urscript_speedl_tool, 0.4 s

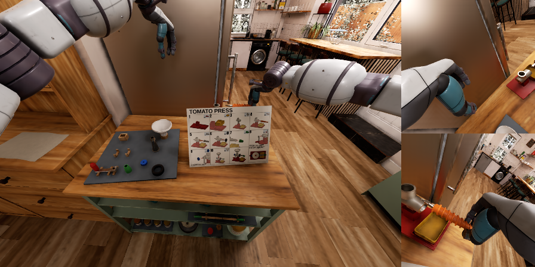R 311 405 724, -2 100 2, 8 -2 100, 17, tips 22 38 153, 29 77 154, 6 74 154. L -163 128 752, -5 100 2, -32 0 -95, 58, tips 21 -19 153, 30 -97 155, 6 -97 155. Base. Head -10 41. Camera 593, 0 65 76, 100 0 0

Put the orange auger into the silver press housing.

speedl(in_tool([-0.026, 0.019, 0.121, 0.07, -0.04, 0.09]), a=5) # right
rq_move(251) # right
set_thumb([-0.003, 0.000, 0.000]) # right
set_index([0.000, 0.000, 0.000]) # right
set_middle([0.000, 0.000, 0.000]) # right
speedl(in_tool([0.000, 0.000, 0.000, 0.00, 0.00, 0.00]), a=5) # left
rq_move(131) # left
set_thumb([0.000, 0.000, 0.000]) # left
set_index([0.000, 0.000, 0.000]) # left
set_middle([0.000, 0.000, 0.000]) # left
set_base([0.000, 0.000, 0.000])
set_head([0.00, 0.00])
